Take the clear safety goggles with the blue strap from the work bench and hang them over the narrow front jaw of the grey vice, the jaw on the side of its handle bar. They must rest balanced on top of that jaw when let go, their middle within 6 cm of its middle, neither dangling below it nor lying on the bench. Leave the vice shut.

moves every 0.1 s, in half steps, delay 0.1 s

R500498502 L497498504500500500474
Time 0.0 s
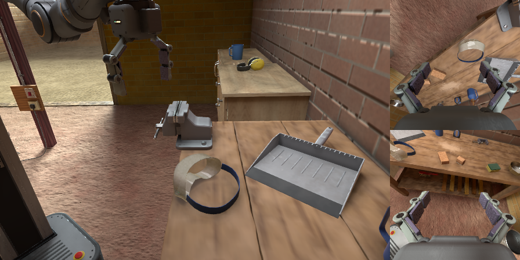C527 R399549280584554495502487401106e287534331 L474534365500600500562500579106e414504413

L499502504500498498500
L501506506498494498500
L507516511497488494500
L512526518495478489500
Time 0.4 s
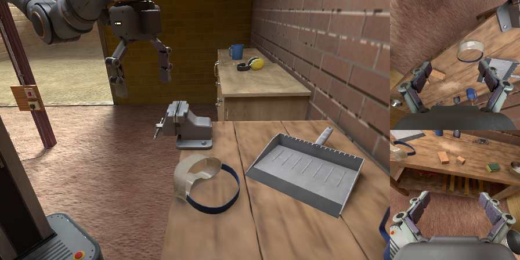C527 R400549280584554495502488401106e287534331 L475535365501600500560499580096e414505413

L517540525496470485500
L522548531494462483500
L526554534495460481500
L526558534493458481500
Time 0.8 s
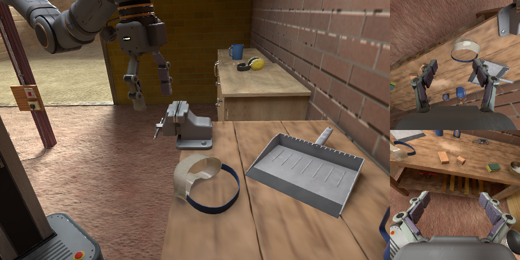C527 R400549280584554495502488401106e287534331 L478543370511599498542497591080e411513418

L526560534493456479500
L526560534493456479500
L526558532493456479500
L526558532493458479500
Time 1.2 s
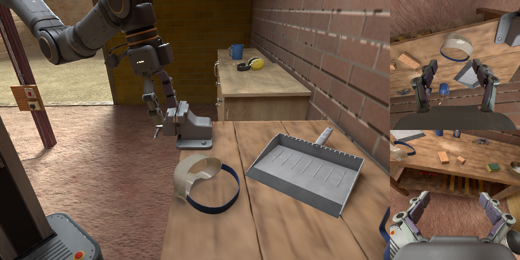C527 R400549280584554495502488401106e287534331 L483553375523597498517498599080e407521423

L526558530493458479500
L526560530493456479500
L524560528493456479500
L524560528493456479500
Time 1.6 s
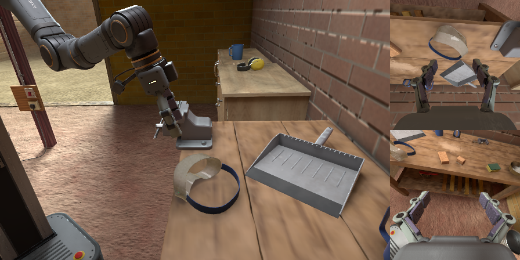C527 R400549280584554495502488401106e287534331 L488564380535594502491501600080e404525427

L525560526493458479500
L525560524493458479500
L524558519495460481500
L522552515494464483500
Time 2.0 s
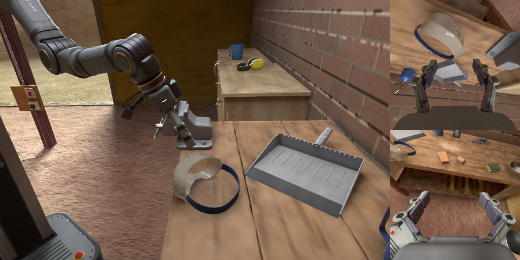C527 R400549280584554495502488401106e287534331 L493574384544589509467507594080e402527428

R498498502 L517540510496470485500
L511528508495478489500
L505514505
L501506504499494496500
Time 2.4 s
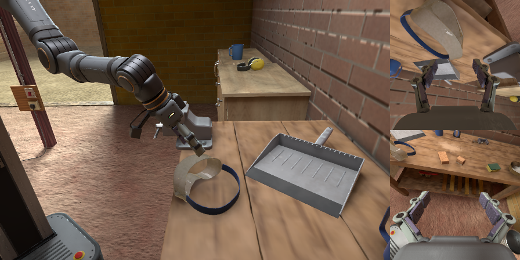C527 R399549280584554495502488401106e287534331 L495581385548587513454512588080e402526426

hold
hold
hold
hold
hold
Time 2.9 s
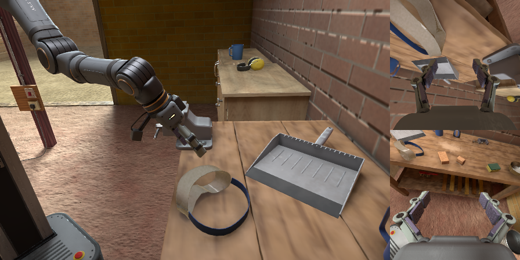C527 R399549280584554495502488401106e287534331 L495581385549586514453513587080e402526426

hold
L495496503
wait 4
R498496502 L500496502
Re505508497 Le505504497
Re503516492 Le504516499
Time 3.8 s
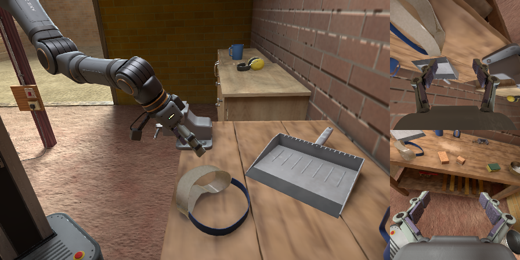C527 R399549280584554495502488401106e287534331 L495581385549586514453513588080e402527426

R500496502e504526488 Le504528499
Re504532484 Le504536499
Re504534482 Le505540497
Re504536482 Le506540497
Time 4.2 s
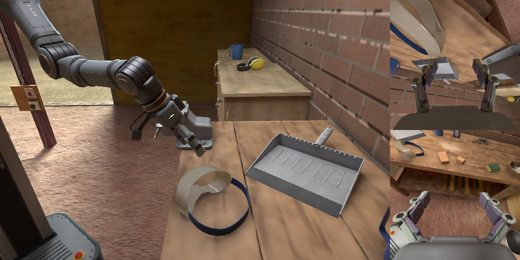C527 R399549280584554495502488401106e287538329 L495581385549586514453513587080e401533427

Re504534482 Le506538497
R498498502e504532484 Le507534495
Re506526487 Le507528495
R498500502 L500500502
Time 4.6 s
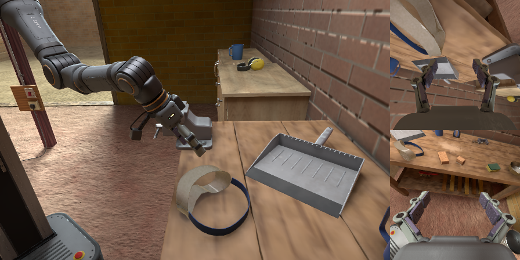C527 R399549280584554495502487401106e287544326 L495581385549586514453513588080e402540426

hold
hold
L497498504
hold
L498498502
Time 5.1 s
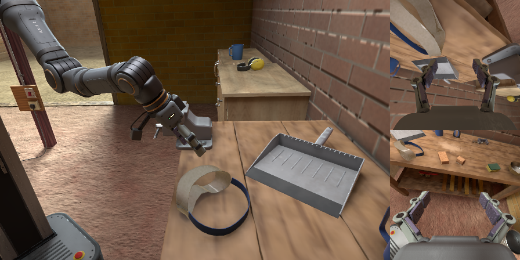C527 R399549280584554495502488401106e287544326 L495581385549586514453513587080e402541426

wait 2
L501498492500502500500
L505500478500504500500
L513502453502510498500
L519508434503514494500
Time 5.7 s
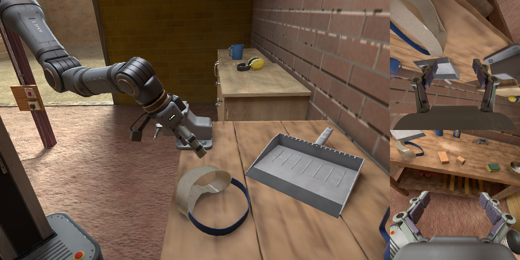C527 R399549280584554495502487401106e287544326 L496581382550586513455512589080e403539424

R500498502 L531530434503516494500
L539554449503514494500
L538564473
L529558492498506498486e542440476
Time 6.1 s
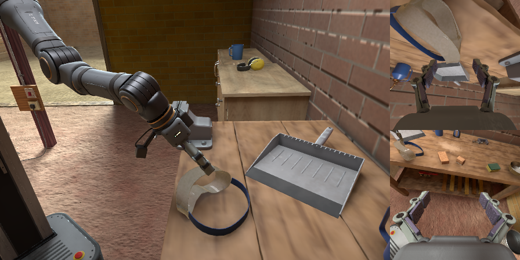C527 R399549280584554495502488401106e287544326 L502589372553584512462511592080e409528416

L518538502e532454484
L507522505e522470489
L501508504e513480492
Le509488495
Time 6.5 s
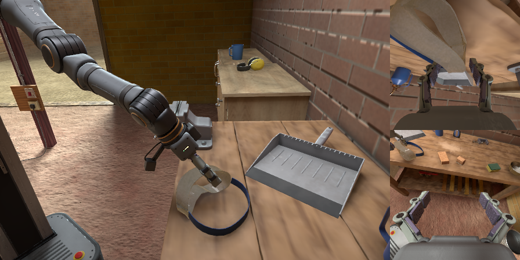C527 R400549280584554495502488401106e287545326 L505594372553584510463512592066e412523414

L497498504500500500500
L497496504500500500474
hold
hold
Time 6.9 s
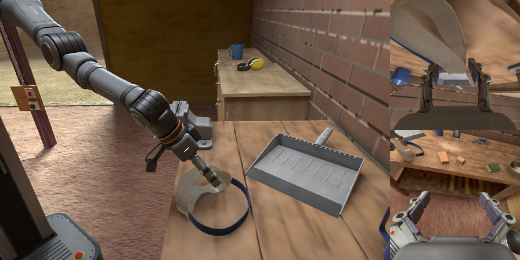C527 R400549280584554495502488401106e287545325 L505594372553584510463512592050e413522414

hold
hold
hold
L495496505500500500493
L495496505500500500504
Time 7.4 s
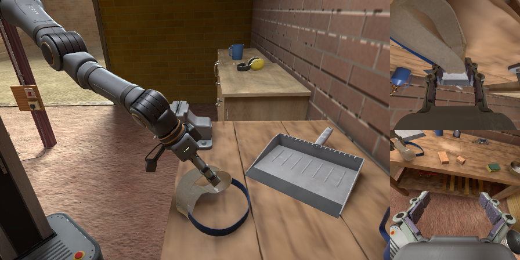C527 R400549280584554495502488401106e287545326 L505594372553584510463512592046e413522414

hold
hold
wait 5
L495494505
hold
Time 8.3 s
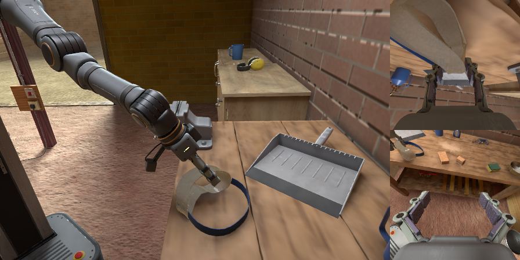C527 R400549280584554495502488401106e287545325 L505594372553584510463512592046e413522414

hold
hold
hold
L495492503
L495482503
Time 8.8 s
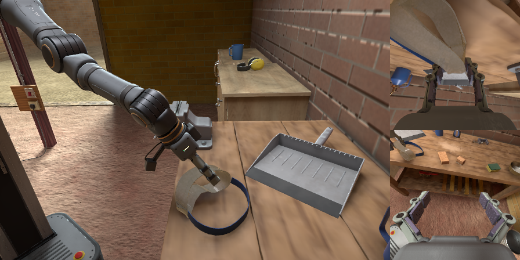C527 R400549280584554495502488401106e287545325 L505594373553584510463512592046e412523415

L495460507500498500500
L494436515500494500500
L488410531500488500500
L481394550500482500500
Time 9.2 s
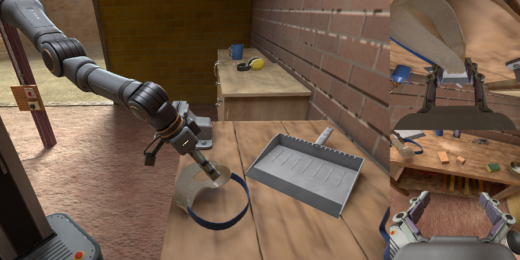C527 R400549280584554495502488401106e287545325 L505587374553584511462512592046e410529417

L474390571500478500500
L467398590500476500500
L463414604502474500500
L460428614502472500500
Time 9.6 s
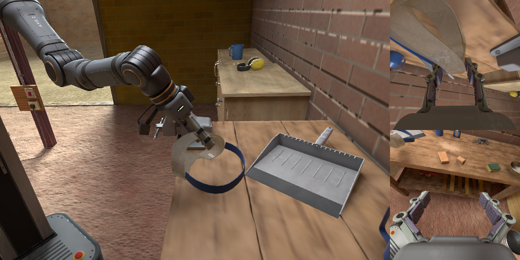C527 R399549280584554495502488401106e287545325 L500570385552584517452513587046e406537425

L459440621502470500500
L456450627502470500500
L453460631502470502500
L454468631502470502500
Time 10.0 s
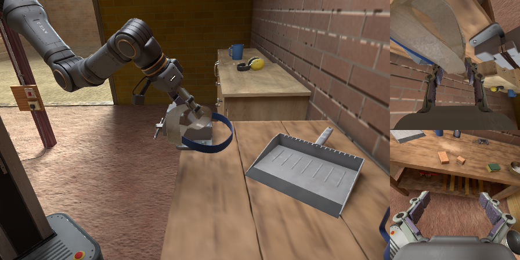C527 R400549280584554495502488401106e287545325 L494561402549584524440513579045e405542434

L453476633502470502500
L453482633502470500500
L453488635502472500500
L453494635502472500500
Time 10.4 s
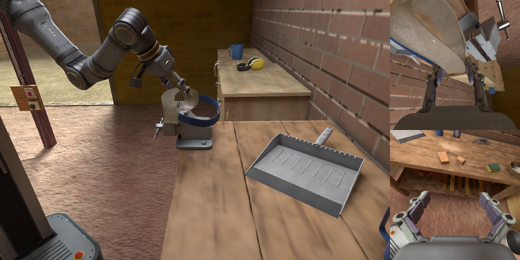C527 R400549280584554495502488401106e287545325 L486556424544584532428512568045e405545453

L453502633502474502500
L456508627500478502500
L463510604500484502500
L471512577500490502500
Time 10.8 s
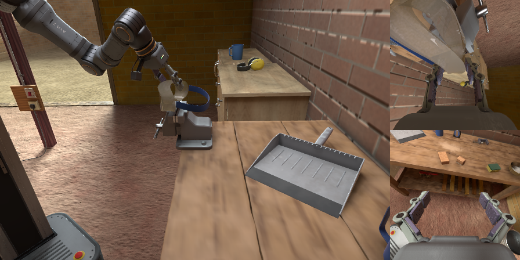C527 R400549280584554495502488401106e287545325 L479557446539584538419512557045e406538481

L479510548
L488508527
hold
hold
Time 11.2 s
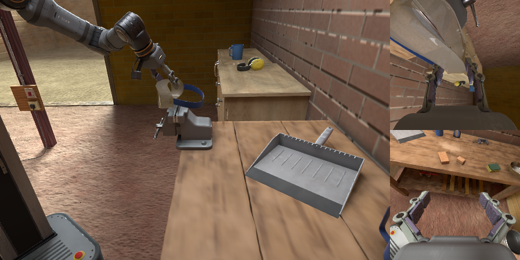C527 R400549280584554495502487401106e287545326 L475559456537584540416511554045e406524499

L498498502
hold
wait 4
L498498500
hold
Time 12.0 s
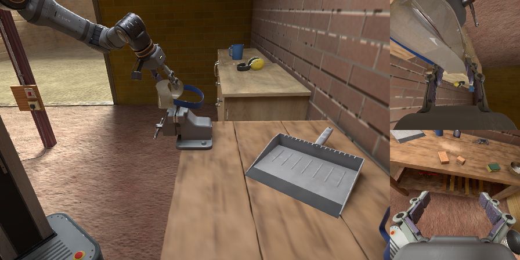C527 R400549280584554495502487401106e287545326 L475559457537584540416511553045e406524499

hold
hold
L498498500
L498502498
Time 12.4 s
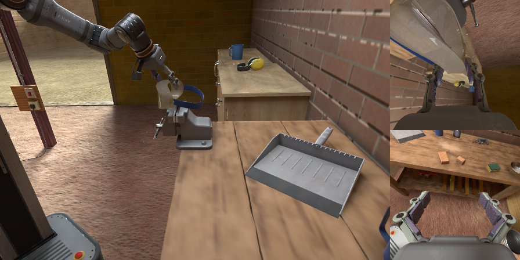C527 R400549280584554495502487401106e287545326 L475559456537584540416511553045e406524498

L498506498
L500510498
L501510496
L501510496
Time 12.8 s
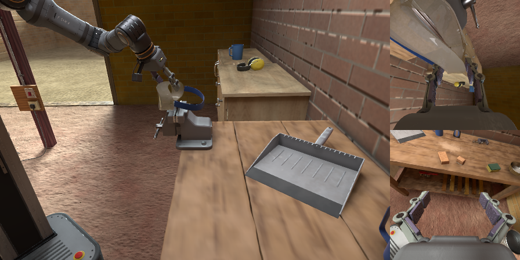C527 R400549280584554495502487401106e287545326 L476561456537584540416511553045e406526497

L501510496
L498512500
L498512500
L498512502
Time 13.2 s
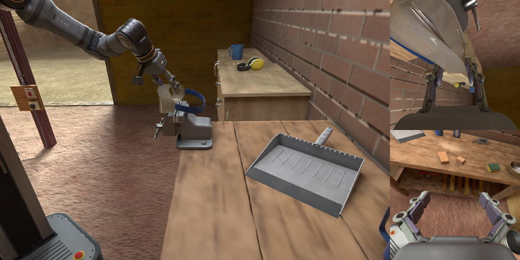C527 R400549280584554495502487401106e287545326 L476563455537584540416512553045e404530495

L498498502
hold
hold
hold
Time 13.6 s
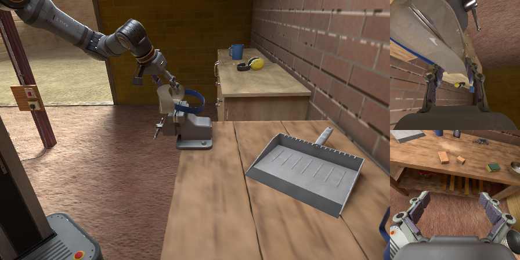C527 R400549280584554495502487401106e287545326 L476563455537584540416511553045e404530494

hold
hold
L498498502500500500520
hold
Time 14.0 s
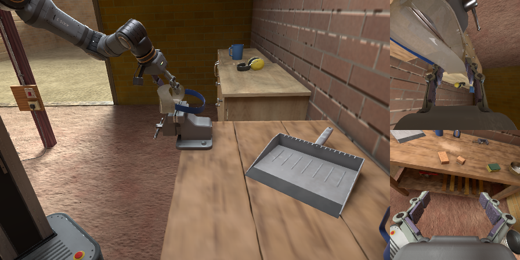C527 R400549280584554495502487401106e287545326 L476563455537584540416511553045e404530495

hold
hold
hold
hold
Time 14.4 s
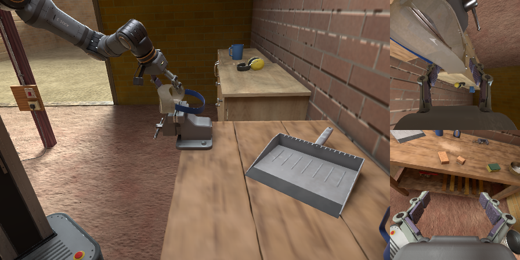C527 R400549280584554495502487401106e287545326 L476563455537584540416511553066e404530494

L496496501500500500514
L498494502
L498488500
L498476500
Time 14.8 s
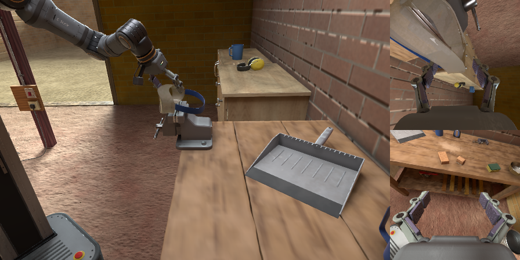C527 R400549280584554495502487401106e287545326 L476563455537584540416511553080e405529495

L498460502
L498434502
L498410502
L498404502
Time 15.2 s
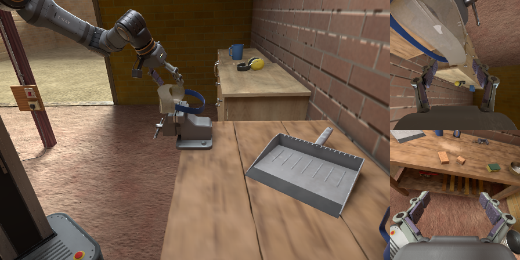C527 R400549280584554495502487401106e287545326 L476555455537584540416511554080e407526496

L497412506
L497440506498500500500
L495468505
hold
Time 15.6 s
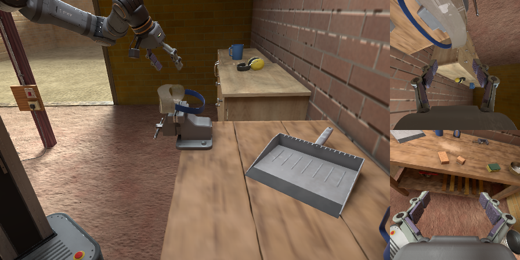C527 R400549280584554495502487401106e287545326 L476542455537584539416512553080e412517498

hold
hold
hold
hold
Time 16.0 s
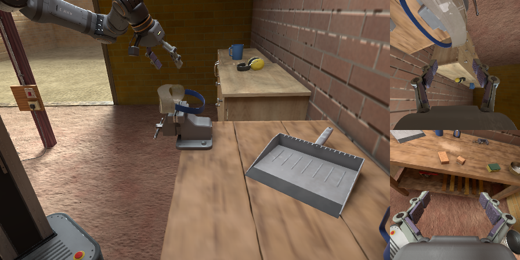C527 R400549280584554495502487401106e287545326 L476542455537584539416512553080e412515499

hold
hold
hold
hold
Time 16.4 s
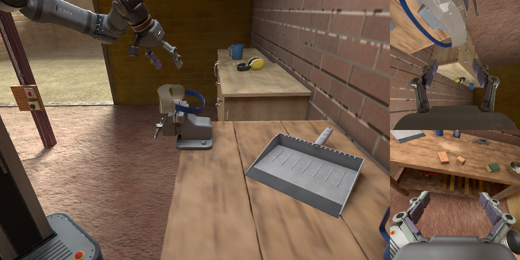C527 R400549280584554495502487401106e287545326 L476542455537584539416512553080e412515499

hold
hold
hold
hold
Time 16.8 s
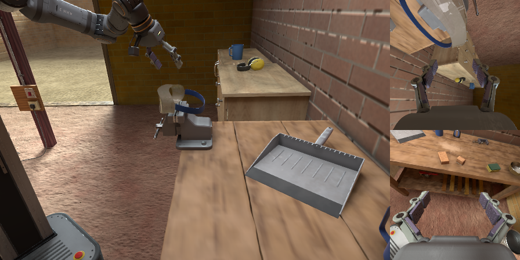C527 R400549280584554495502487401106e287545326 L476542455537584539416512553080e412515499

done
